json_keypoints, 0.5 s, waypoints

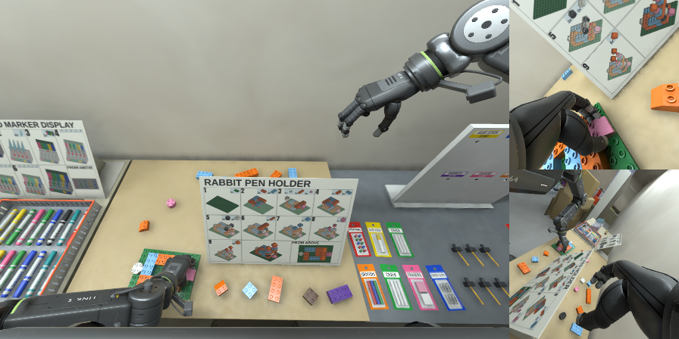R 450 -220 421, 0 1 -100, 7 100 1, 51, tips 13 7 105, 20 71 105, 6 71 105, -8 34 56, -18 33 50. L 265 200 28, 1 2 -100, -99 13 0, 26, tips 13 -19 104, 20 -57 105, 6 -57 106, -8 -36 47, -18 -35 42. Base. Head 0 52. Camera 128 0 703, 62 0 -78, 0 -100 0
{"right": {"points": [450.3, -220.3, 541.1, 447.7, -254.9, 420.9, 452.6, -184.1, 421.3], "thumb": [12.8, 7.3, 104.6], "index": [19.7, 70.9, 105.0], "middle": [5.6, 70.9, 105.3], "ring": [-8.3, 33.6, 55.5], "little": [-17.8, 32.6, 50.1]}, "left": {"points": [264.0, 197.6, 147.5, 241.8, 202.8, 27.5, 287.5, 196.8, 27.6], "thumb": [12.8, -18.6, 104.3], "index": [20.2, -57.4, 105.2], "middle": [5.6, -57.0, 105.5], "ring": [-8.2, -36.4, 46.8], "little": [-18.5, -35.2, 42.5]}, "base": [0.0, 0.0, 0.000], "head": [0.000, 0.900]}

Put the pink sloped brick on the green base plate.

{"right": {"points": [450.2, -220.7, 541.1, 447.7, -255.3, 420.9, 452.6, -184.4, 421.4], "thumb": [12.8, 7.6, 104.6], "middle": [5.6, 70.8, 105.4], "ring": [-8.4, 33.8, 55.1], "little": [-17.6, 32.6, 50.1]}, "left": {"points": [263.9, 197.8, 136.7, 249.0, 202.1, 16.7, 279.7, 198.1, 16.8], "thumb": [14.6, -38.3, 99.2], "index": [18.6, -48.9, 103.1], "middle": [4.9, -47.5, 102.0], "ring": [-8.3, -36.2, 47.0], "little": [-18.0, -34.4, 43.3]}, "head": [0.003, 0.903]}
